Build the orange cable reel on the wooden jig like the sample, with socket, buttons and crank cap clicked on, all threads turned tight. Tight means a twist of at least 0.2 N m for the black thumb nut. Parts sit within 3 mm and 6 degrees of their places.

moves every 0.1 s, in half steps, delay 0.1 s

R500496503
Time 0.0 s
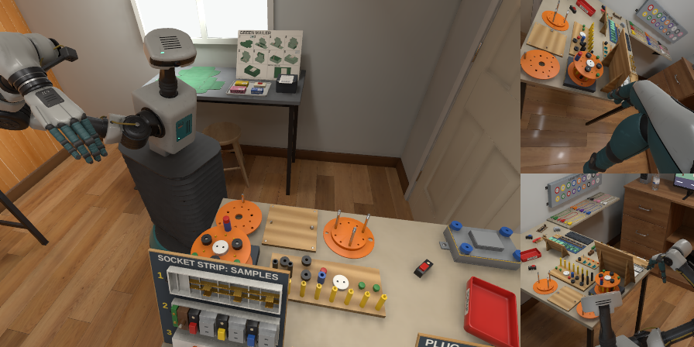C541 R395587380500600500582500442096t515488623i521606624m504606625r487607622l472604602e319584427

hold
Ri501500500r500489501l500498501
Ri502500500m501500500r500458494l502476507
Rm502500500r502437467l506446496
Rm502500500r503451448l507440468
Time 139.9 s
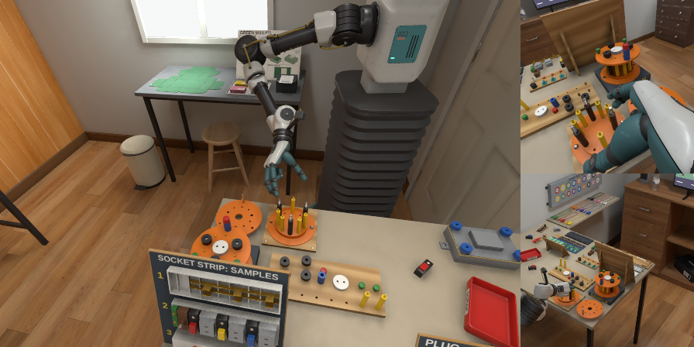C541 R518639396542568440419498441096t515488623i523606624m506600625r490540566l479539560e491576507

hold
R502496496t500516501i500489501m500487500e505510506
R502494493503502500500t500517501i500488501m500487500e511524512
R502490489t500514500i500487500m500488500e520544520
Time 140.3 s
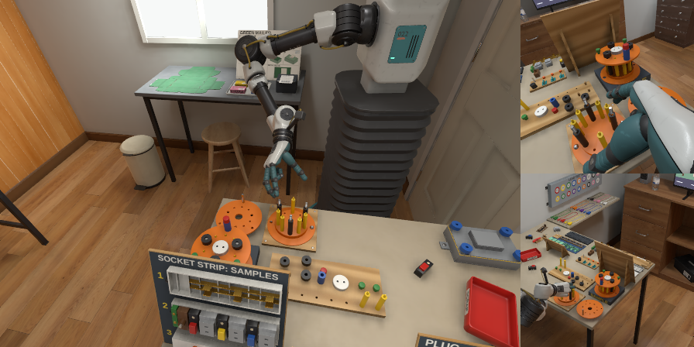C541 R518639396542568440419498441087t515497624i523599626m506598625r490540566l479539560e492578508

R505488484503502500500t500513500i500488500m500488500e533562523
R509482478503502500500t500515500i500487500m500488500e538570517
R511478472503504500500t500515500i500488500m500488500e541576504
R510470457t500511500i500488500m500488500e552592486
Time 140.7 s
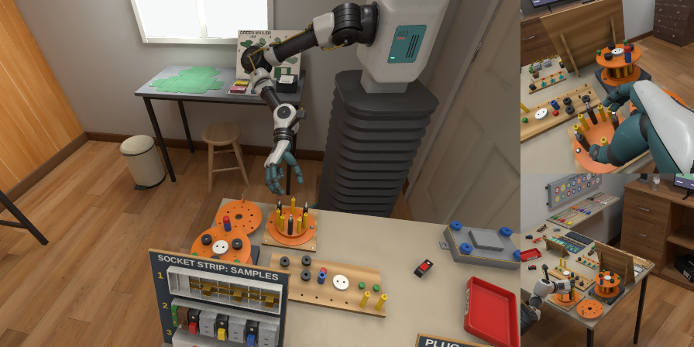C541 R518636393541569441418499443053t515515624i523582625m506582625r490540566l479539560e500592511

R513466445504502502500t500509500i500488500m500488500
R522468433505498504500t500508500i500488500m500488500
R530476427505494506500t500503499i500498499m500498499
R534484429507486512500t502519494i499490497m500491496r500501498l500501498
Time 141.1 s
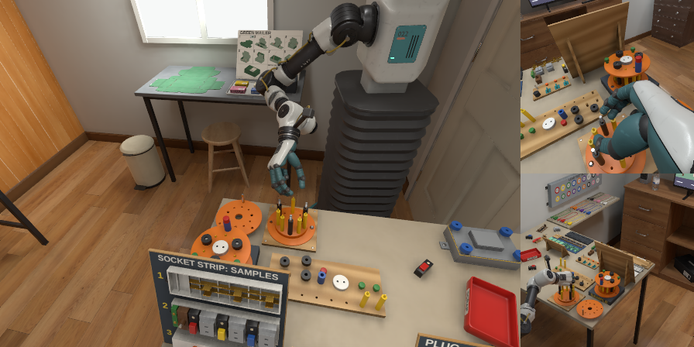C541 R522630381540571442418500443026t515527624i524568625m506568625r490540566l479539560e518618499

R532492436512478519500t500502500i500497500m500497500r500500501l500501500
R530496437514474522500i500499501r500500501l500500501
R532500436513472523500t499499501i500501501m500500501r500500501l500499501
R535502433513472523500t502521493i499490497m499490496r500500497l500500498
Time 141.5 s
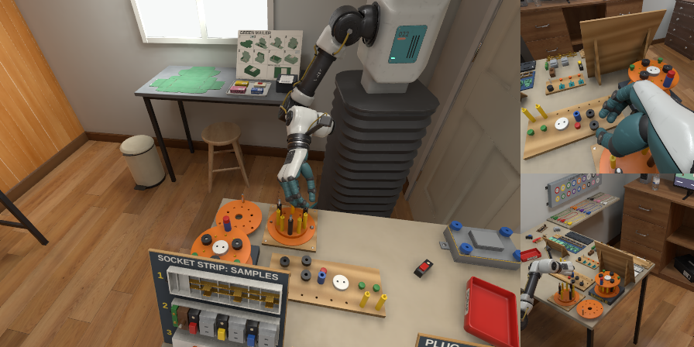C541 R528629367538580455429495430019t515531624i523565625m506564625r490540566l479539560e535628477

R538504431514472525500t500505499i500497499m500497499r500500499l500500499
R540504430514472525500t499491503i501503501m500503502r500500501l500500501
R540504430513472523500i501506502
R539504433513474523500
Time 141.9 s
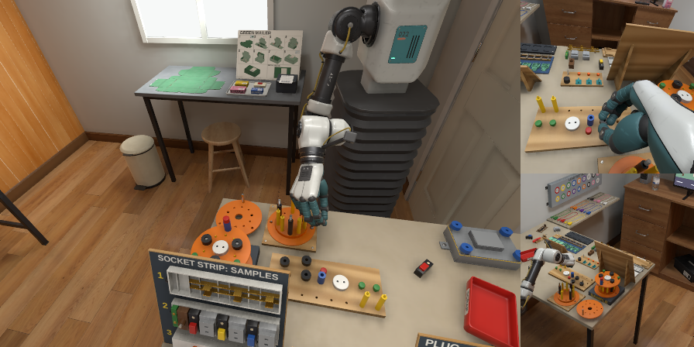C541 R536631353532590470446491416013t515534623i523563625m506562625r490540566l478539559e551627455

R539504433513474523500
R539504433513474523500
R539504433513472523500
R540504434513472523500
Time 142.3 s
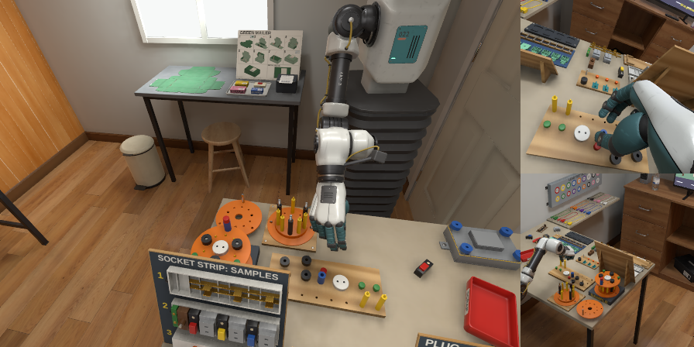C541 R544633339521597485465492407020t515529625i524564625m506564625r490540566l478539560e562619438

R538506438511474522500
R535508443511474522500
R529514453511474522500
R529526455508480517500
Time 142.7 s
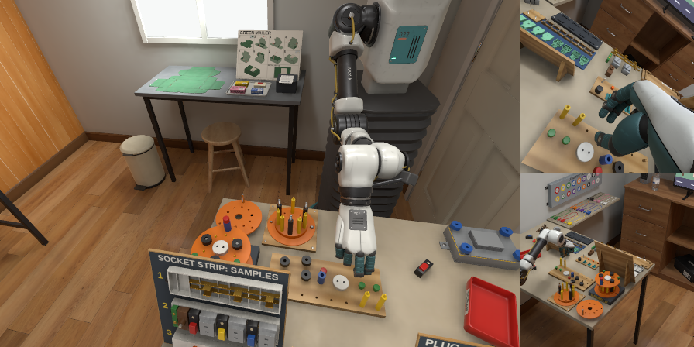C541 R551636326506600497486498401020t515529625i524564625m506564625r490540566l478539560e568608425

R527538459504488509500
R516544475
R507542492
R502526503
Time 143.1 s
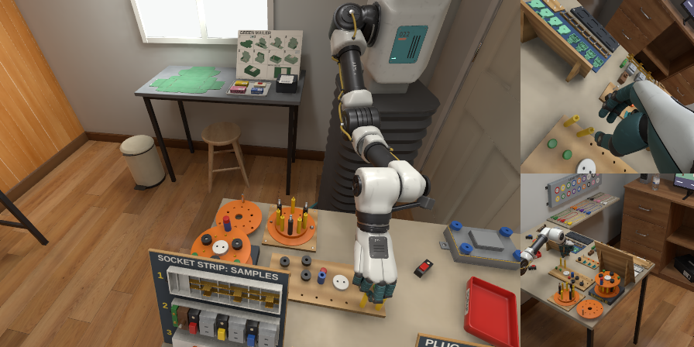C541 R555645319500600501494501400020t515529625i524564625m506564625r490540566l478539560e570603421

R501508504
hold
hold
hold
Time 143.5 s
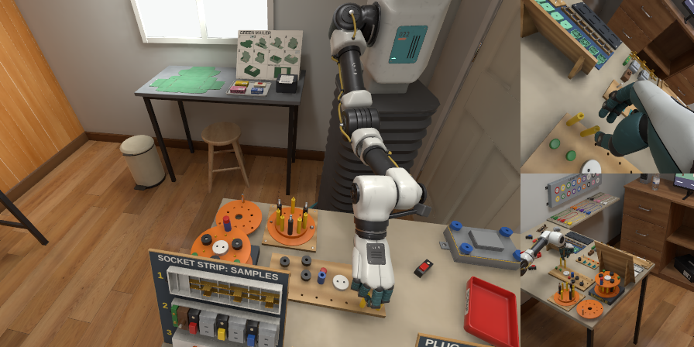C541 R555647319501600500494500400020t515529625i524564625m506564625r490540566l478539560e570603421

hold
R502494503
R502494506
hold
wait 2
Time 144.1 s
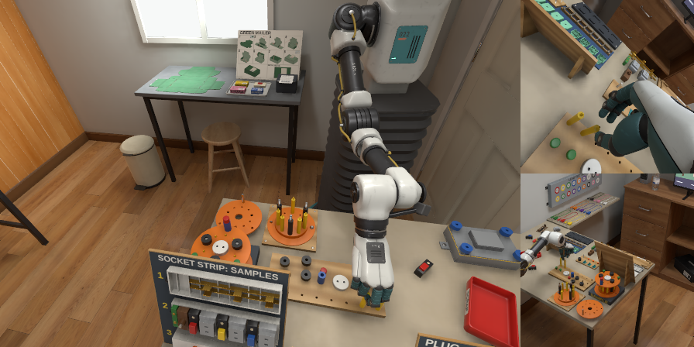C541 R555647319501600500494500400020t515529625i524564625m506564625r490540566l478539560e570604422

R501508502501500502500
R502518503
R502524503500500503500
R502524503
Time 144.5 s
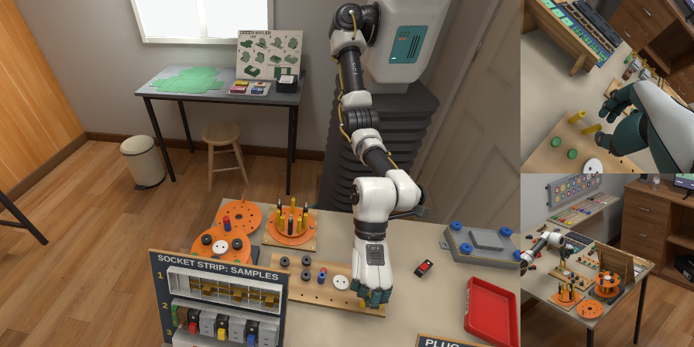C541 R555650320500600501494501400020t515529625i524564625m506564625r490540566l478539560e570604422

R502518503
R501510502
hold
hold
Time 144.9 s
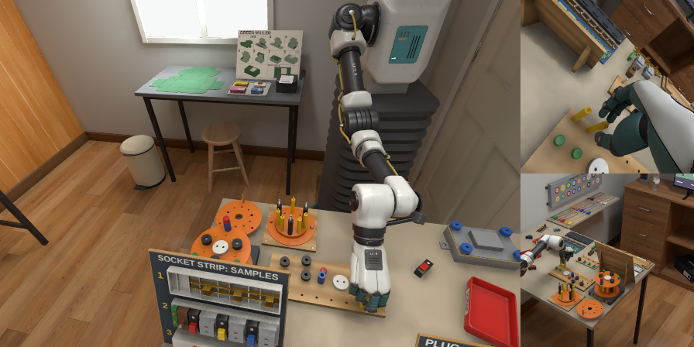C541 R555654320499600500494500400020t515529625i524564625m506564625r490540566l478539560e570604422

hold
R502498503t500507500i500496500m500495500
hold
Rt500507500i500495500m500495500
R503498500t500506500i500495500m500495500
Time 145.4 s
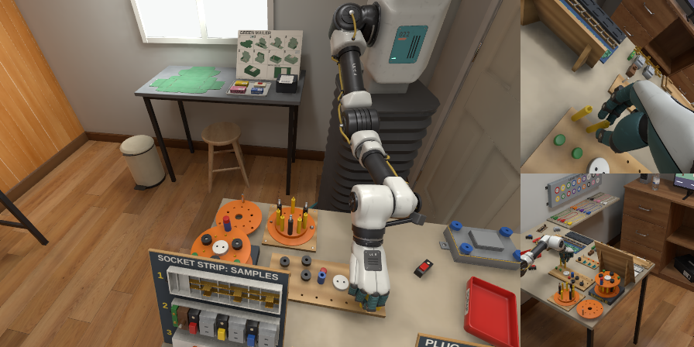C541 R555654320499600500494500400009t515536625i524560625m506559625r490540566l478539560e570605422

Rt500506500i500495500m500495500
Rt500501499i500497500m500494499
Rt501506498i499499499m500499499
Rt501511496i499497498m500498498r500500498l501500498
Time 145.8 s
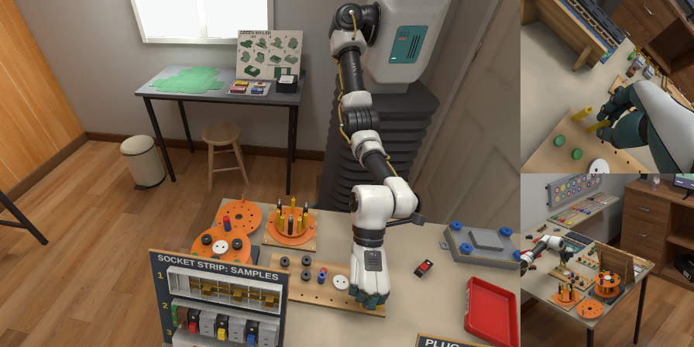C541 R555655319499600500494500400005t515537625i524557626m506555626r490540566l478539560e570604422

Rt501510497i499498499r500500497
Ri499496499r500500497l501500497
Rr500500497
Rr500500497l500500497
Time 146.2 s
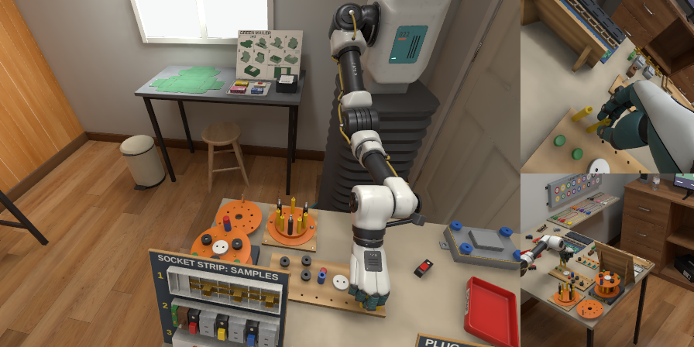C541 R555655319499600500494500400004t515539624i524558626m506557625r490540563l479539557e570604422

R502492503
R502476503m500496499r500500497l500501498
R501458504r500501498l500501498
R495438516r500501498
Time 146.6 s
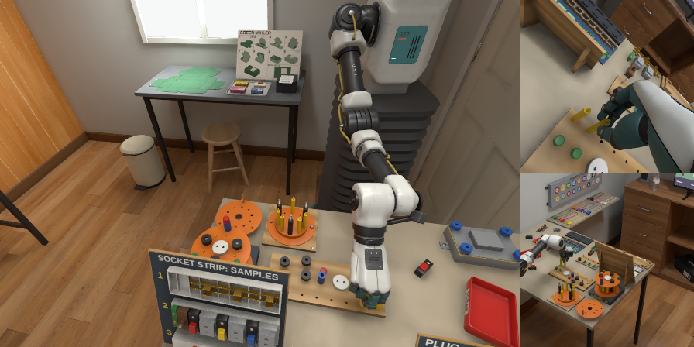C541 R555651320499600500494500400004t515539624i524558626m506556626r490540560l479540554e570605422

R488428537500504500500l500501499
R481434557500518500500t500509498i499495499m500496498r499501498l500501499
R474450572500530500500t500510497i499494498l500501499
R468460587502534499500l500501499
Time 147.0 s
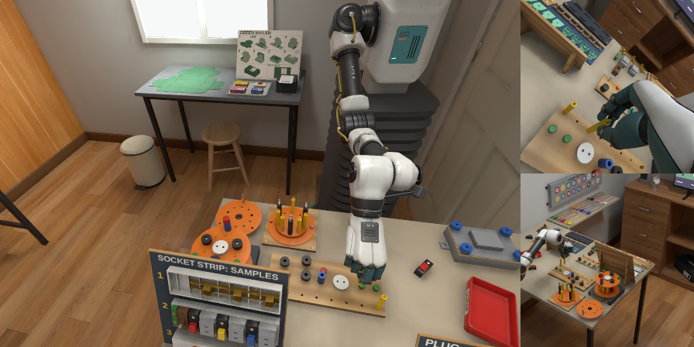C541 R551638330499600500482499402003t515539625i524558626m506556626r490542558l478541552e571612429

R464464595502536499500t501510497r500501499l500500499
R464468598501536502500r500501499l500500499
R465468599501534502500
R463468601503534500500
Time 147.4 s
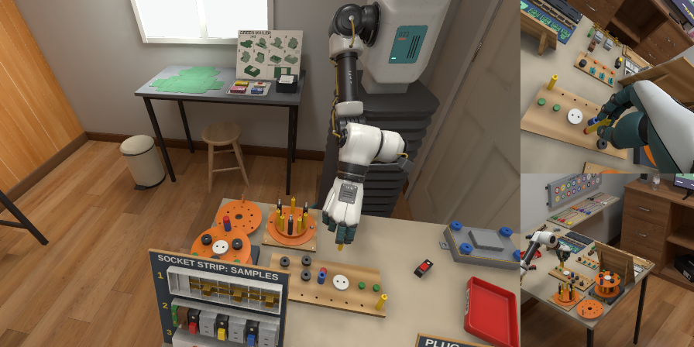C541 R542631351499600499458499409003t515539625i524558625m506556626r490542557l478542551e570621440

R462468599503534500500
R462468599503534500500
R462470599500534500500
R464478595500536500500
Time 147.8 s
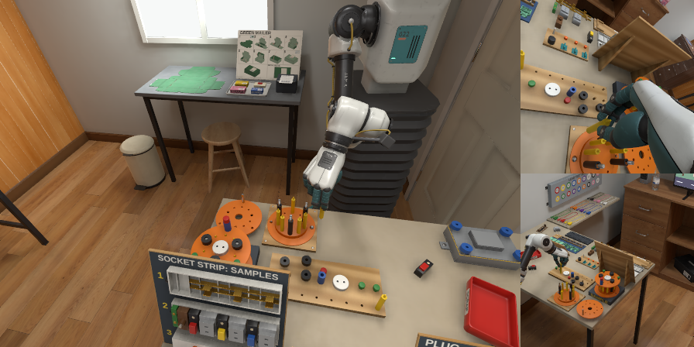C541 R534625371500600500437500422003t515539625i524558625m506556626r490542557l478542551e566627450

R468494590503536500500
R473524573503528500500
R479554559501518502500
R488578534501510502500
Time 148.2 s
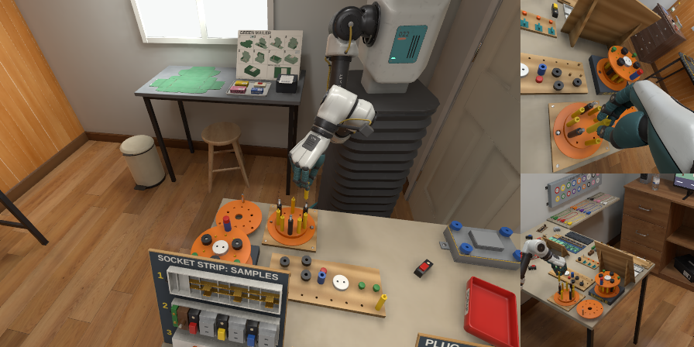C541 R527630387500600500422500437003t515539625i524558625m506556626r490542557l478542551e561632463

R496586515
R501574504
R503552500
R503528500
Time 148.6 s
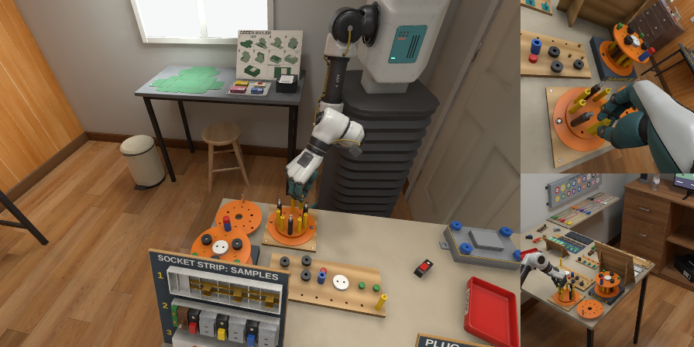C541 R526646389500600501421500438003t515539625i524558625m506556626r490542557l478542551e562634473

hold
hold
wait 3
R502496499
hold
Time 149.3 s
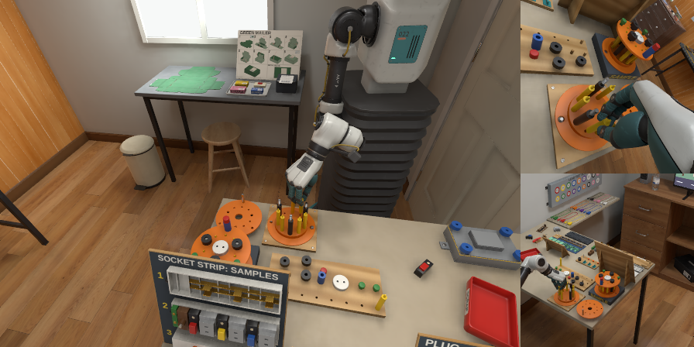C541 R526647389500600501421500438003t515539625i524558625m506556626r490542557l478542551e562634474

R502498499
hold
hold
R502498499
R502502499
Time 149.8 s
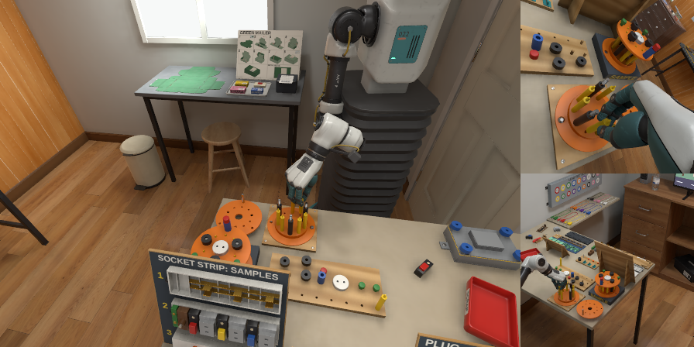C541 R526648389500600501421500438003t515539625i524558625m506556626r490542557l478542551e562634474

R502504499
R501504502
R502506503
R504508502
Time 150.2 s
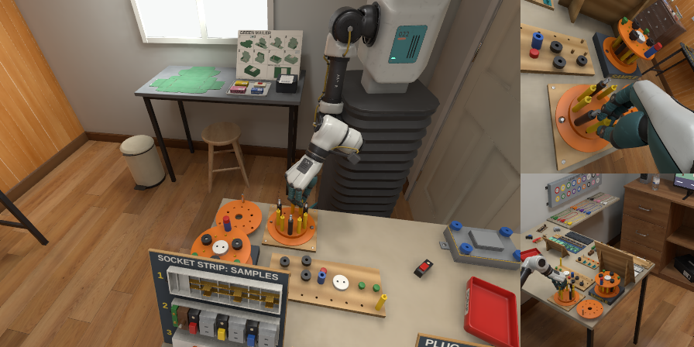C541 R526649389499600501421500438003t515539625i524558625m506556626r490542557l478542551e562635475

R505510504
R505508504
R505504504
hold
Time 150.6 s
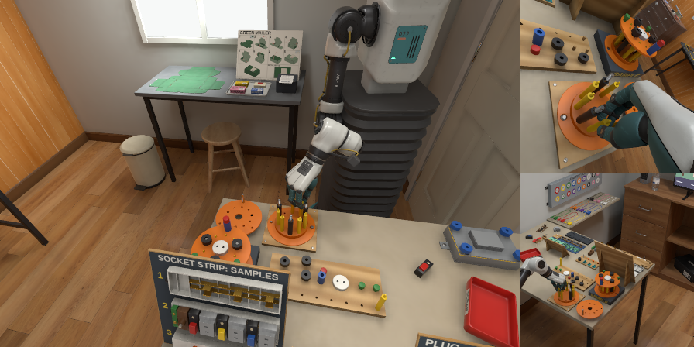C541 R527651389500600501421500438003t515539625i524558625m506556626r490542557l478542551e563635476

R503498500t502510497i499495499m499495498r500501499
hold
Rt502507498i499496499m500496498
R503496500t500502499i500499499m501499499
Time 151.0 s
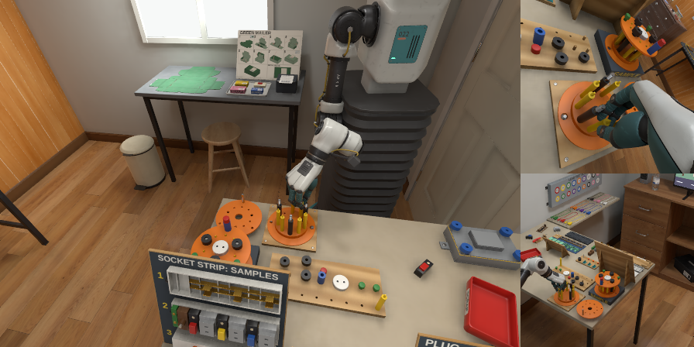C541 R527651389499600501421500438003t515539625i524558626m506556625r490543556l478542551e563635476

R503494500t499499500i500501499m501502500r500499501
Rt499497500i500503500m500504501
Rt499495500i500505500m500506500
Rt500494500i500505500m500506500r500499502l501498502
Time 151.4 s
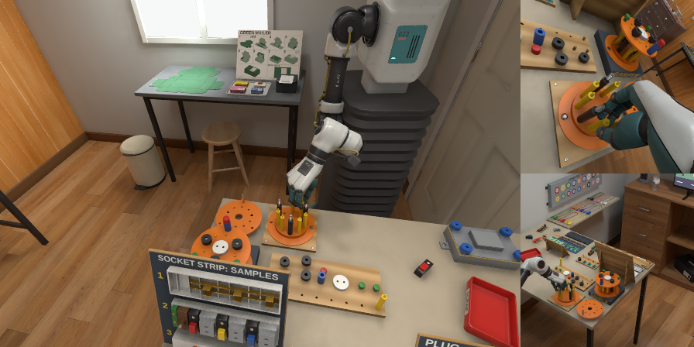C541 R527651389500600501421500438010t514535625i524561626m506560626r490542557l478542551e563635476

Ri500501500m500502500r500498506l501497503
Rt501499499i500498500l501499505
R501494502l500500504
R501478502r500500502l500499503
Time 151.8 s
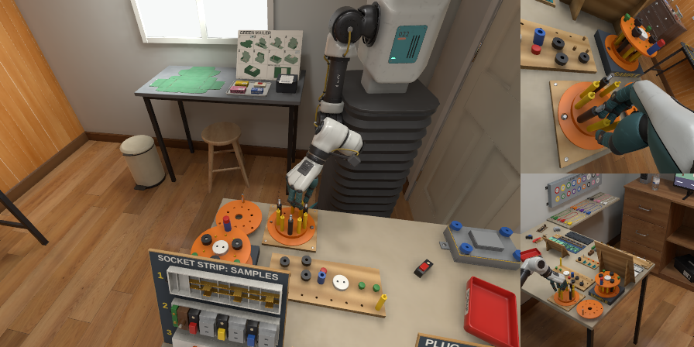C541 R527651390500600501421500438015t515532624i524562625m506562626r490540563l479539556e563635476

R503456498r500500502l500499502
R509434486r500500502
R517426469500496500500r500500502l501500502
R527442449500484500500
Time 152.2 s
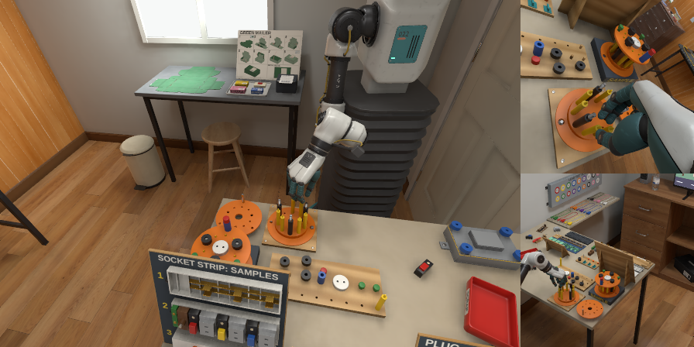C541 R528639386500600500422500437014t515532624i524561625m506562626r490540565l479538559e564633467

R535470431502472499500r500500501l500501501
R544494416500466500500
R547506409500466500500
R550512407500468500500
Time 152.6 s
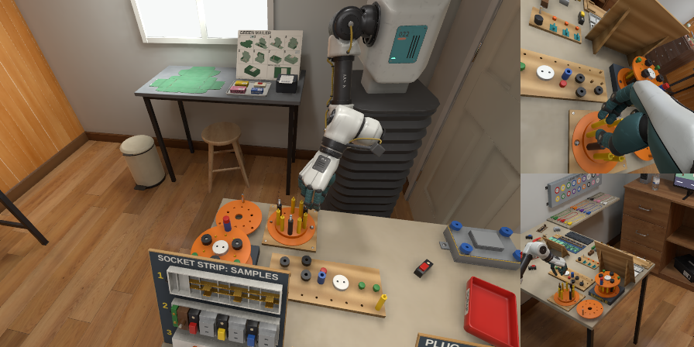C541 R537637370500600501438501422014t515532624i524561625m506562626r490540566l478539559e570629454

R549512405497468500500
R550514407497468500500
R549514405497468500500
R549514405499468498500
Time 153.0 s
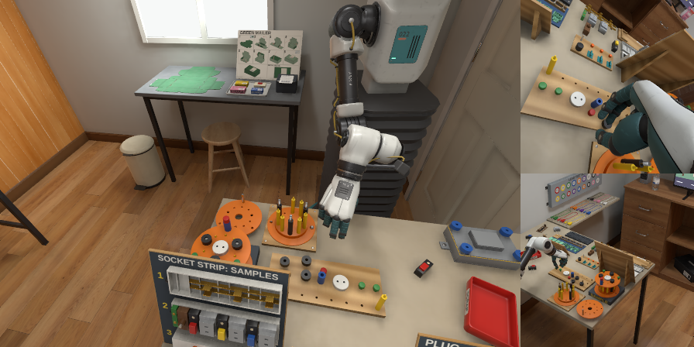C541 R548640349500600501458501409014t515532624i524561625m506562626r490540566l478539560e575622442

R548514408499468498500
R548514408497468500500
R548514411497468500500
R542512420497470500500
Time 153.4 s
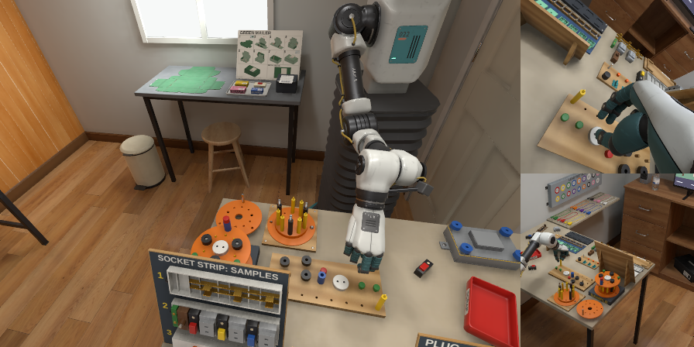C541 R558643329500600501481501402014t515532624i524561625m506562626r490540566l478539560e576612429

R534512436497474500500
R526512455497484500500
R517512469
R509508486
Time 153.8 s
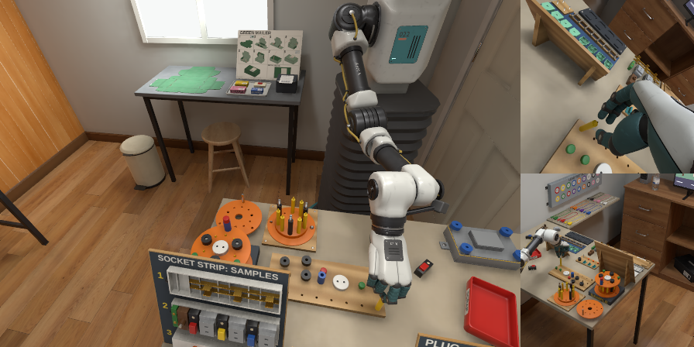C541 R564646318500600500494500400014t515532624i524561625m506562626r490540566l478539560e575603421

hold
R502498503500500500500
hold
R501498502t500497500i500503500m500502499
R500508503
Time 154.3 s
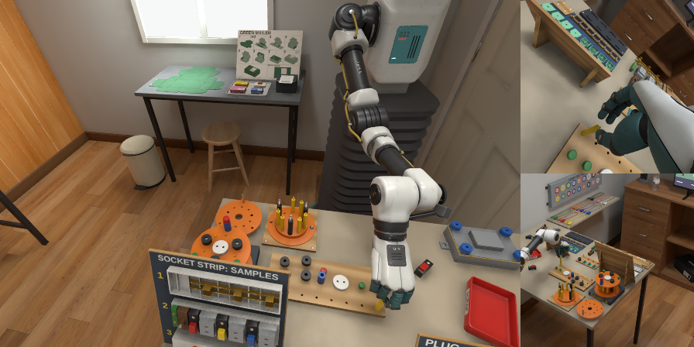C541 R564647318500600500494500400015t515532624i524562625m506562625r490540566l478539560e575602420

R499520506m500502500
R501526504
R502524503
R501516502
